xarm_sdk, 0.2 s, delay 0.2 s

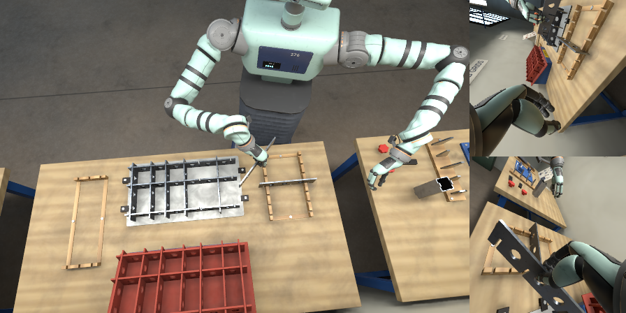R 445 -35 154, 0 0 -100, 45 89 0, 1, tips 13 32 104, 18 45 106, 4 46 105. L 479 387 177, 53 20 -82, -47 88 -10, 17, tips 12 -24 105, 18 -54 106, 3 -54 105. Base. Camera 791 -71 1069, -36 -5 -93, -16 99 0
right.set_servo_cartesian([444.8, -35.4, 154.0, 180.0, -0.2, 153.4])
right.set_gripper_position(5)
right.move_thumb(12.9, 32.3, 104.5)
right.move_index(17.5, 45.1, 105.5)
right.move_middle(3.8, 45.6, 105.1)
left.set_servo_cartesian([478.8, 386.8, 177.0, -173.3, 34.2, -147.8])
left.set_gripper_position(182)
left.move_thumb(12.5, -24.1, 104.8)
left.move_index(17.7, -54.3, 105.7)
left.move_middle(2.8, -53.6, 104.9)
base.move(0.0, 0.0, 0.0)

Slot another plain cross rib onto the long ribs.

right.set_servo_cartesian([473.0, -69.8, 155.8, 180.2, 0.0, 170.6])
right.set_gripper_position(0)
right.move_thumb(13.2, 44.3, 99.6)
right.move_index(16.8, 36.1, 101.9)
right.move_middle(3.9, 42.3, 103.4)
left.set_servo_cartesian([478.7, 386.7, 177.4, -173.3, 34.3, -147.8])
left.set_gripper_position(187)
left.move_thumb(12.5, -23.9, 104.9)
left.move_index(17.6, -54.9, 105.7)
left.move_middle(2.8, -53.7, 104.9)
base.move(0.0, 0.1, 0.0)
